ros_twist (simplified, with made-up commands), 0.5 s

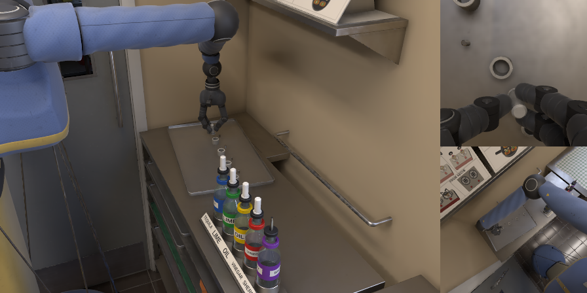R 742 224 64, 1 0 -100, -82 58 -1, 2, tips 0 -13 176, 15 11 178, -15 13 178. Base. Camera 197 -1327 919, 30 81 -50, 94 -35 0

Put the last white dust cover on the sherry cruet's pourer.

twist: {linear: {x: -0.033, y: -0.189, z: 0.108}, angular: {x: 0.02, y: 0.01, z: 0.03}}
gripper: {position: 0.000}
thumb: {thumb_x: 0.000, thumb_y: 0.003, thumb_z: 0.000}
index: {index_x: 0.000, index_y: -0.003, index_z: -0.002}
middle: {middle_x: 0.000, middle_y: -0.006, middle_z: -0.001}
cmd_vel: {linear: {x: 0.000, y: 0.000}, angular: {z: 0.000}}
